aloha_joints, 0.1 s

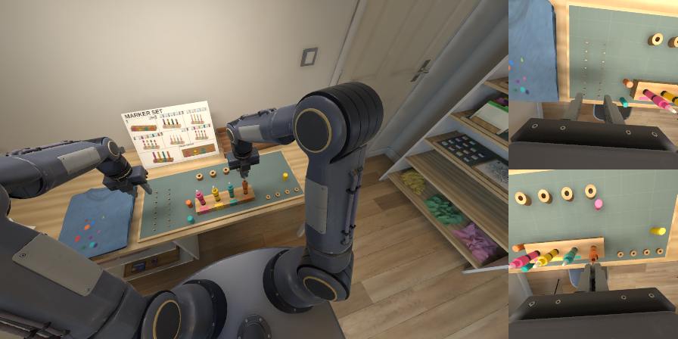R joints -40 34 -26 101 -6 55 20, 444 -93 204, 0 0 -100, 1 -100 0, 6. L joints -4 26 -14 96 -16 57 0, 470 296 200, 0 -1 -100, 1 -100 1, 40. Torso joints 552. Base. Camera 45 -20 758, 59 -17 -79, -28 -96 0
[-0.065, 0.446, -0.242, 1.671, -0.283, 1.002, 0.008, 0.36, -0.693, 0.587, -0.450, 1.755, -0.108, 0.953, 0.352, 0.06, 0.552, 0.000, 0.000, 0.000]

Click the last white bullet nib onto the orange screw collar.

[-0.065, 0.446, -0.242, 1.670, -0.283, 1.002, 0.007, 0.36, -0.688, 0.595, -0.449, 1.761, -0.106, 0.939, 0.351, 0.00, 0.552, 0.000, 0.000, 0.000]
